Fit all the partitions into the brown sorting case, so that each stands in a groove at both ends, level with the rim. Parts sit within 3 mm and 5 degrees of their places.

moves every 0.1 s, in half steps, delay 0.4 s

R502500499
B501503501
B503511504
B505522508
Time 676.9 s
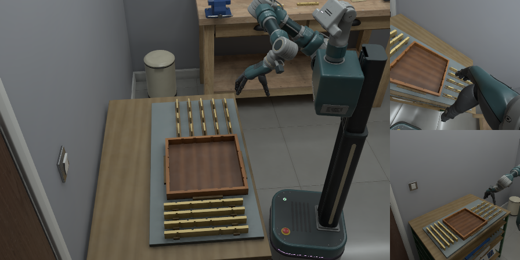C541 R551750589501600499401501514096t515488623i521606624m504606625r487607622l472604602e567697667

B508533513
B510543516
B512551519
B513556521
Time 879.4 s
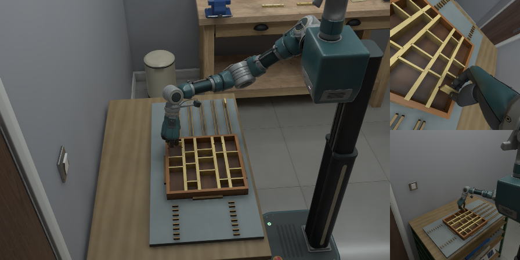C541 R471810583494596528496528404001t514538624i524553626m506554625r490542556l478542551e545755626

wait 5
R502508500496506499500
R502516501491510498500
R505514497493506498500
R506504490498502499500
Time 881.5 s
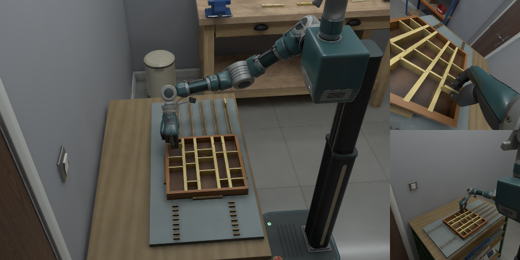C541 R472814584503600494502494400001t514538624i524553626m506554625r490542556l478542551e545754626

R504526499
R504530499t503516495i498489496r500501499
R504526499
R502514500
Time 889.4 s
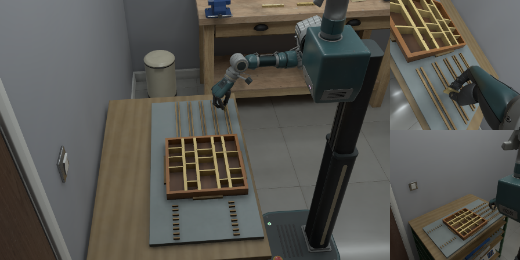C541 R526807638506599511418511444001t515537625i524552626m507555625r490541557l479540552e622760666

R488498387510446500500r500502499e416524459
R489500391511446501500e420522452
R491502397511450501500e425518449
R495510421509462502500e446512456
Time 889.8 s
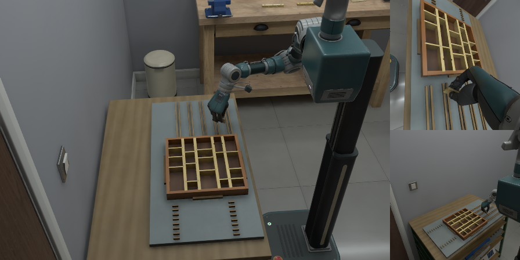C541 R522807615503598521447520418001t515537625i524552626m507555625r490542556l478542551e605763664

R497516447504474501500e469510468
R500514475
R500504492498496500500
hold
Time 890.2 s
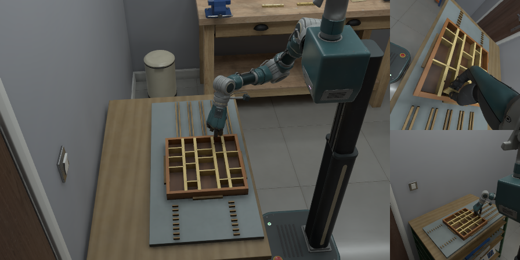C541 R519808593493595529481527406001t515537625i525552626m507555625r490543556l478542551e587768654

hold
hold
hold
hold
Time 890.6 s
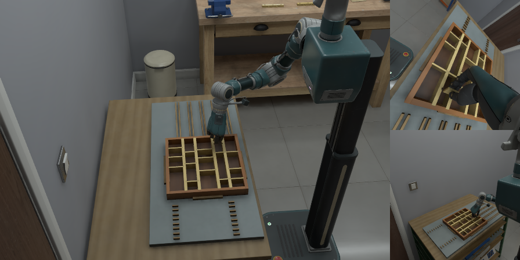C541 R519810588491595529490528405001t515537625i525552626m507555625r490543556l478542551e583769650

hold
Rt505519493
R504500499
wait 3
R504500499493512506500
R506502500486522510500
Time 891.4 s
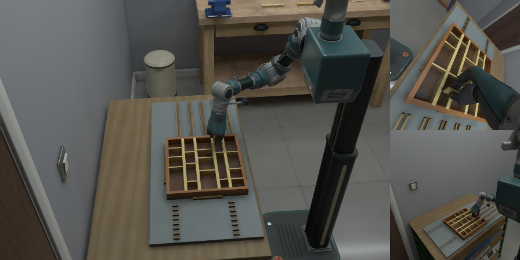C541 R519810588491595529490528405001t515537625i525552626m507555625r490543556l478542551e583769650

R507508502489518507500
R504514499
R502512493
R505506488500500498500
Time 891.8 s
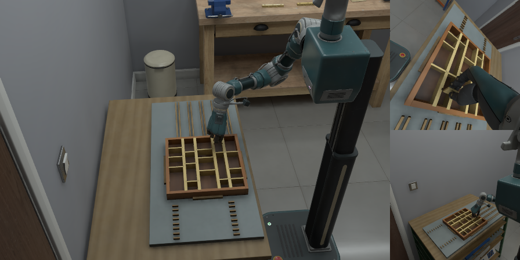C541 R519811588490596526483524404001t515537625i525552626m507555625r490543556l478542551e585769650

R504504491496500491500
R501504498492496484500
R500504502485484483500
R503504503478472487500
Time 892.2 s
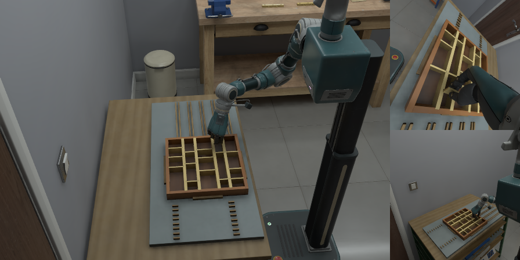C541 R519813588490597524478521405001t515537625i525552626m507555625r490543556l478542551e589770651

R502504510468480494500t506520492m499491495
R502506516460492498500
R501504514473498499500
R501502506490500500500
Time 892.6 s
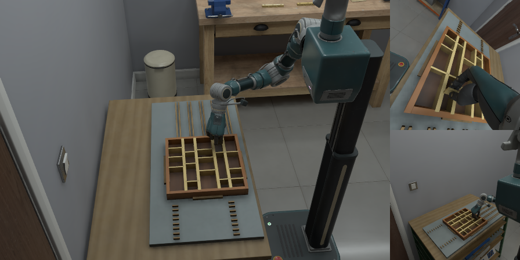C541 R519814588498599515487515402001t514538625i524552626m507555625r490543556l478542551e586770651

hold
hold
R502514500
R502528500
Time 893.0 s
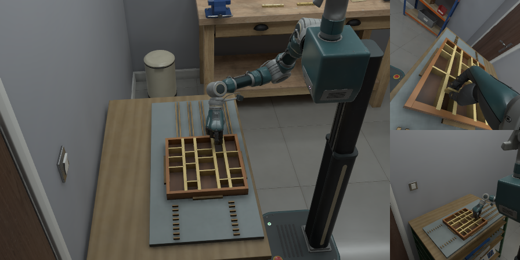C541 R519814589500600493494493400001t515538625i525552626m507555625r490543556l478542551e589768654

R504532499
R504528499
R504518501
Rt506519493
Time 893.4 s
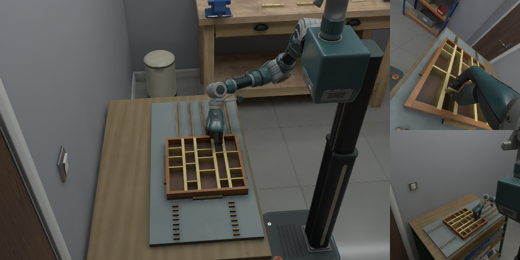C541 R519817589499600493493493400001t515538625i525552626m507555625r490543556l478542551e589769654

hold
hold
R504502499t503510497i498494498m499495498
R504500499t499500500i500499500m500499500
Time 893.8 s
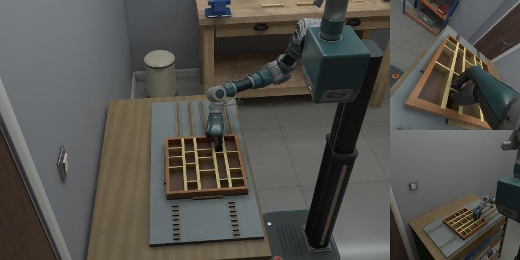C541 R519821589499600493494493400001t515538624i525552626m507555625r490543556l478542551e590769653

Rt500499500i500501500m500501500
Rt500499500i500502500m500502500
R502500500t501498500i500505501m500502500
Rt501498499i500505500m500503499
Rt501492500i500513499m500508500r500498504l500499503
Rt500495500i500513497m500506500r500499503
R501482498t500498500i500510498m500503500r500499503e501500498
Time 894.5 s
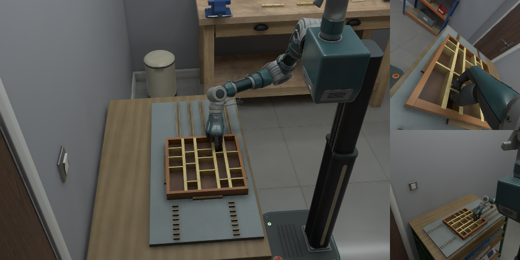C541 R519821589499600493493493400004t514536625i524553627m507557625r490543556l478542551e590769653

R501458498t500496500i500506499m500507500r500497504l501498503
R502430500500502500500t500490500i500507501m500512500r500497504l501498503
R500404502500506500500t500489500i500507500r500498504l501498503
R498392507500514500500m500505500l500500502
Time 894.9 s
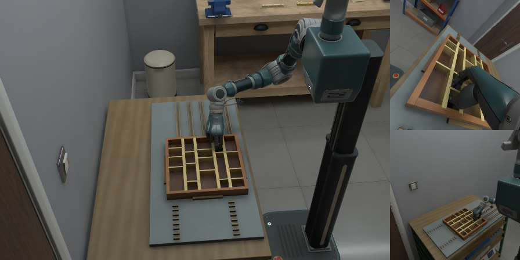C541 R519821590500600493493493400019t515530625i524564625m507564625r490542559l478541553e590769653

R493394514502524500500r500500502l500500502
R491412521502534500500
R486438528502544500500r500501501l501500502
R482464535501552498500r500501501e522502507
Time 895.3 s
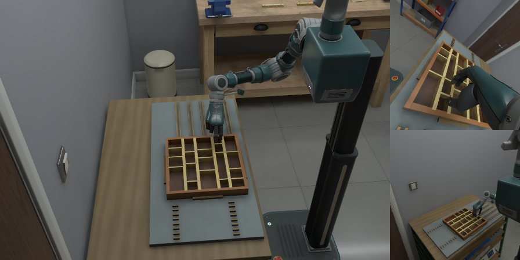C541 R519804590499600493490493401037t515521625i524573625m507575625r490539563l479538557e589767656

R481484538503556497500l500501501e529508499
R481496538503558497500e530510495
R480500536503558497500r500500501e527512491
R480500536502556500500e521514486
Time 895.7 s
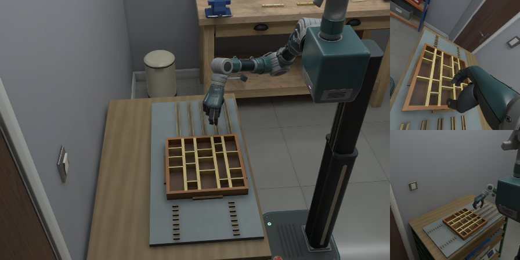C541 R516787596498600496463495407040t515519624i524574625m507575625r490540565l479538559e589764661

R480498536502554500500e516516482
R483498531503548497500e509514479
R487500524501536498500
R493500514502522500500
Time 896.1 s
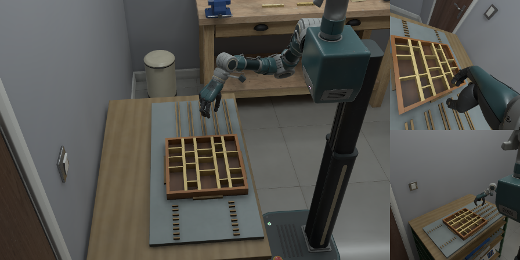C541 R511786605499600498427498432040t515519624i524574625m507575625r490540566l479539559e595766659

hold
hold
R501498498500500500500
hold
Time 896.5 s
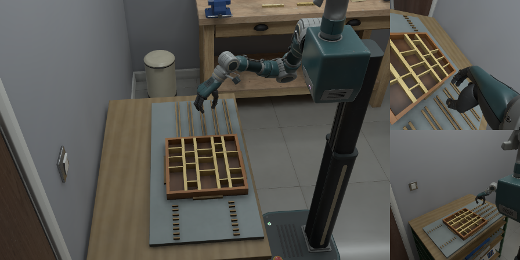C541 R507786611500600500409500458040t515519624i524574625m507575625r490540566l479539559e597769655

hold
R503500497
hold
hold
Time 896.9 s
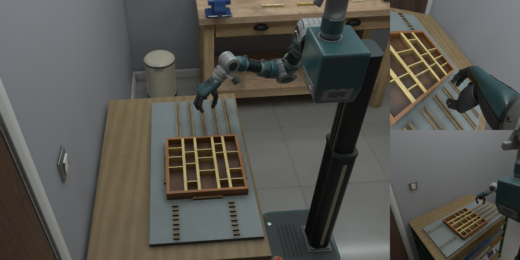C541 R507786611500600500408500460040t515519624i524574625m507575625r490540566l479539559e597769655

hold
hold
hold
hold
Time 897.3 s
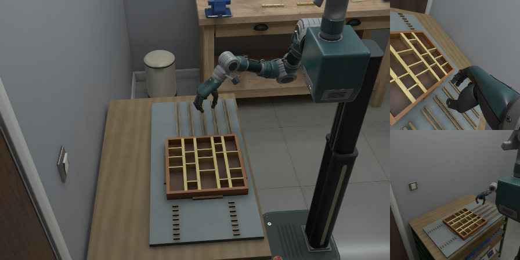C541 R507786611500600500408500460040t515519624i524574625m507575625r490540566l479539559e597769655

done
